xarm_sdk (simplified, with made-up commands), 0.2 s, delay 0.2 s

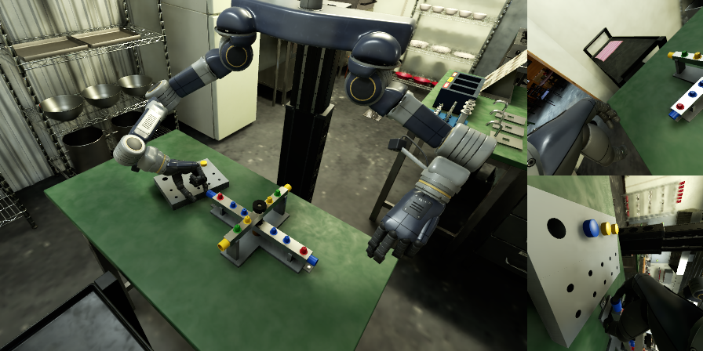R 389 -151 899, 10 68 -73, -99 15 0, 20, tips 15 22 124, 15 71 125, 6 44 74, -10 40 66, -21 40 59. L 442 374 1060, 0 0 -100, -94 35 -1, 39, tips 15 -19 125, 23 -76 126, 6 -70 123, -10 -40 66, -21 -39 60. Base. Camera 881 302 1527, -69 -33 -64, -48 88 6
right.set_servo_cartesian([388.7, -150.8, 898.8, -179.9, 43.3, -98.5])
right.set_gripper_position(181)
right.move_thumb(15.4, 22.0, 124.1)
right.move_index(15.4, 71.2, 124.9)
right.move_middle(6.5, 43.7, 74.2)
right.move_ring(-9.9, 40.1, 65.8)
right.move_little(-21.0, 39.6, 59.0)
left.set_servo_cartesian([441.8, 373.7, 1060.0, -179.7, -0.1, -110.3])
left.set_gripper_position(348)
left.move_thumb(14.7, -18.8, 125.2)
left.move_index(23.4, -76.2, 126.4)
left.move_middle(5.7, -69.9, 123.4)
left.move_ring(-9.9, -40.1, 65.7)
left.move_little(-21.5, -38.7, 59.5)
base.move(0.0, 0.0, 0.0)

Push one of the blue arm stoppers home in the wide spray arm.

right.set_servo_cartesian([390.1, -139.9, 899.5, -179.8, 44.2, -99.4])
right.set_gripper_position(201)
right.move_thumb(16.1, 21.9, 124.1)
right.move_index(10.6, 75.1, 126.0)
right.move_middle(6.5, 43.7, 74.3)
right.move_ring(-10.0, 40.0, 65.4)
right.move_little(-21.5, 39.6, 58.4)
left.set_servo_cartesian([441.9, 375.1, 1059.3, -179.6, -0.2, -110.3])
left.set_gripper_position(612)
left.move_thumb(15.1, 11.5, 123.5)
left.move_index(16.2, -105.0, 124.0)
left.move_middle(6.0, -43.7, 77.3)
left.move_ring(-9.9, -40.0, 65.4)
left.move_little(-21.2, -38.7, 59.5)
